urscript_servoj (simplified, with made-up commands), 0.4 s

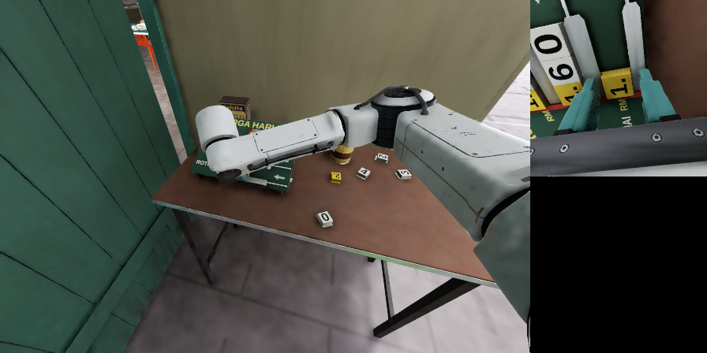R joints 60 82 -103 114 52 -97 31, 855 -179 69, 21 -45 -87, -37 78 -50, 48. Torso joints 303. Base. Head -49 43. Camera 497 133 476, 48 -55 -68, -75 -66 0
servoj([1.0449, 1.4345, -1.7957, 1.9953, 0.9052, -1.6982, 0.5443])
rq_move(125)
set_torso([0.303])
set_base([0.000, 0.000, 0.0000])
set_head([-0.8501, 0.7504])

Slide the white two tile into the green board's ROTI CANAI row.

servoj([1.1116, 1.4362, -1.7212, 2.0660, 0.9603, -1.7465, 0.6382])
rq_move(114)
set_torso([0.304])
set_base([0.000, 0.000, -0.0003])
set_head([-0.8482, 0.7509])
